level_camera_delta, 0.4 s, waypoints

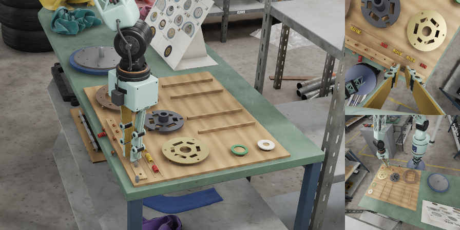R -79 874 1311, 0 100 0, 66 0 -75, 20. Base. Camera 919, 2 50 87, 100 -4 0

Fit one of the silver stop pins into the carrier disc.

R500505500500500500500 B500500500
